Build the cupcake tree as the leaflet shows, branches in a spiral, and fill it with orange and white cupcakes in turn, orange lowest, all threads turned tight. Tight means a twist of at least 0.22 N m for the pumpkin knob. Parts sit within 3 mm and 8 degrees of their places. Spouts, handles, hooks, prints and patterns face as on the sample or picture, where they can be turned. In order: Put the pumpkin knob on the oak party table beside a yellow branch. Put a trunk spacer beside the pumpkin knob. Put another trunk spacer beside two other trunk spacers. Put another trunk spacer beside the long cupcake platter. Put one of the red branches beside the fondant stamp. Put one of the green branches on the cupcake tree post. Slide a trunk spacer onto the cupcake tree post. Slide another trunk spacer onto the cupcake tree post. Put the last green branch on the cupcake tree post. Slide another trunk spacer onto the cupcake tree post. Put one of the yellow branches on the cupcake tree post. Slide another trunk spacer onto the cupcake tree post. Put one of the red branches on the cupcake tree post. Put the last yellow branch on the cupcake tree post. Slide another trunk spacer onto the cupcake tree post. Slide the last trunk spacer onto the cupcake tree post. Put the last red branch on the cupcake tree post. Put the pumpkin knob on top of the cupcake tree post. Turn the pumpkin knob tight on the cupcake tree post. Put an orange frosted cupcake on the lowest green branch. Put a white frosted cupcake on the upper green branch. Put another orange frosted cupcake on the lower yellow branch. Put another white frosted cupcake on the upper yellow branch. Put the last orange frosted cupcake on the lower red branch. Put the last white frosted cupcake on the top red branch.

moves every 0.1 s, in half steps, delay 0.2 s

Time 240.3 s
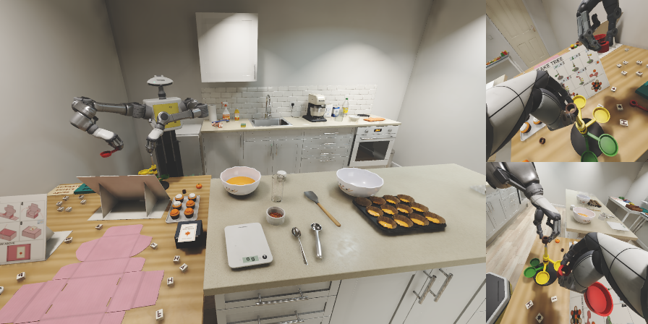C524 R304608549508592539598500480019t515531634i526567635m507567635r489547560e229552606 L344622571473596503509500600016t516468634i525433636m506438634r489453560e418574664

Rt498515496 L500526504t499494499r500501501
Rt498515496i499492498 L500530504t499493498
Rt498515496 L500538504t499495499
Rt498515496 L502552503500500507500t499494498m500502499
Rt498515496 L505566504502500518500t499493498i498508498m500503499
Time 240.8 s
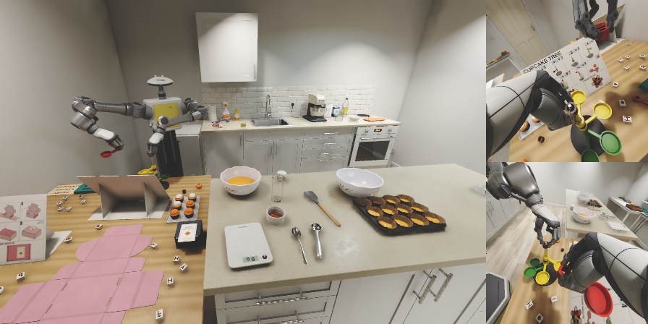C524 R304608549508592539598500480019t515532634i525567635m507567635r489547560e229552606 L344630571475597502510500600017t516468634i526432636m506436634r489454561e418579664

Rt498515496 L506562506501500521500t499490497i498510497m500504498e505558508
Rt498515496 L506550506500500519500t500487496i498511496m500504498e505544508
Rt498515496 L503528505500500512500t500484496i498513496m500506498e500528504
Rt498515496 Lt500484495i498514495m500506497r500500499
Rt498515496 Lt500484495
